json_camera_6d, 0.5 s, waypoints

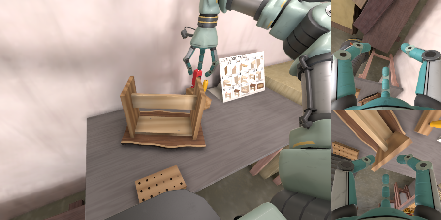R 135 -158 534, 1 76 65, 97 -17 19, 55, tips 0 -36 147, 31 18 146, -31 18 147. L -820 282 176, -1 77 63, -97 -16 18, 75, tips 0 45 146, 39 -23 146, -39 -23 146. Base. Head -22 41. Camera 1451, 0 -76 -65
{"right": {"position": [0.135, -0.158, 0.534], "rotation": [-0.260, -0.625, 0.736, 0.966, -0.172, 0.195], "gripper": 0.055, "thumb": [0.000, -0.036, 0.147], "index": [0.031, 0.018, 0.146], "middle": [-0.031, 0.018, 0.147]}, "left": {"position": [-0.820, 0.282, 0.176], "rotation": [-0.243, 0.612, -0.753, -0.970, -0.165, 0.180], "gripper": 0.075, "thumb": [0.000, 0.045, 0.146], "index": [0.039, -0.023, 0.146], "middle": [-0.039, -0.023, 0.146]}, "base": [0.000, 0.000, 0.000], "head": [-0.385, 0.708]}

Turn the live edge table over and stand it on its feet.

{"right": {"position": [0.056, -0.141, 0.556], "rotation": [-0.825, -0.368, 0.428, 0.565, -0.532, 0.631], "gripper": 0.056, "thumb": [0.000, -0.036, 0.147], "index": [0.031, 0.018, 0.146], "middle": [-0.031, 0.018, 0.147]}, "left": {"position": [-0.820, 0.282, 0.176], "rotation": [-0.243, 0.612, -0.753, -0.970, -0.164, 0.180], "gripper": 0.074, "thumb": [0.000, 0.045, 0.146], "index": [0.039, -0.023, 0.146], "middle": [-0.040, -0.023, 0.146]}, "base": [0.000, 0.000, 0.000], "head": [-0.384, 0.707]}
